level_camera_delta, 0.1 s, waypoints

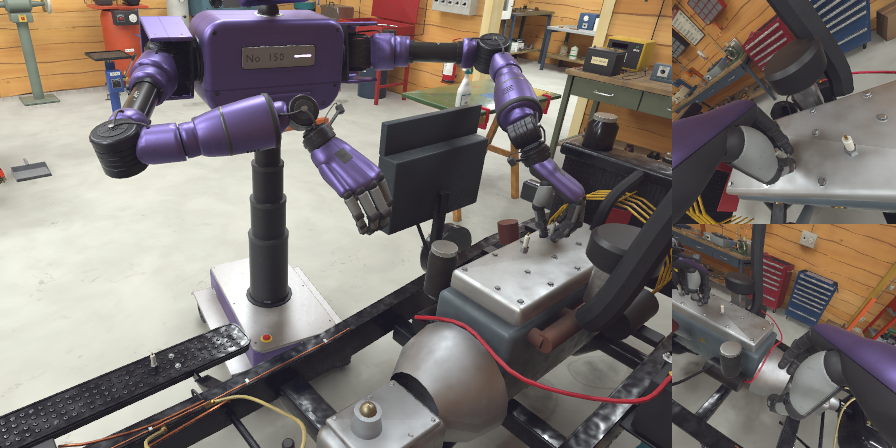R 122 657 1291, 24 95 19, 69 -3 -72, 66, tips 26 36 218, 37 128 220, 7 128 219, -22 129 212, -48 132 191. L 728 776 1442, -1 100 -2, -88 0 47, 9, tips 28 -64 217, 37 -98 219, 7 -101 219, -22 -95 213, -49 -98 191. Camera 1677, 2 47 88, 100 -5 0

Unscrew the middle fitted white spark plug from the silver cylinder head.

R500500500500499500501t500499500i500499500m500500500l500500500 L502500499502477500491t501481494i499511496m501506498r500499500l500499500
